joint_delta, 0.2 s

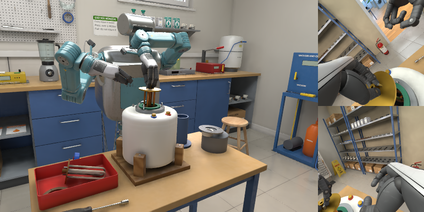R joints 69 30 0 74 81 -97 23, 593 -249 1109, -21 79 -57, 96 26 1, 16, tips 17 25 106, 17 69 108, 6 44 74. L joints 125 -8 -94 77 76 -88 89, 521 -111 1079, 5 1 -100, -100 -6 -5, 6, tips 17 -35 124, 25 -53 125, 7 -59 125. Torso joints 246. Base. Camera 1374 -579 1243, -83 50 -26, 51 86 3

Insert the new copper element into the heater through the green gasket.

R498500500501500500500501t500500500i500500500m500500500 L439504505528437490526494t497477490i498507497m497516492 B500500500
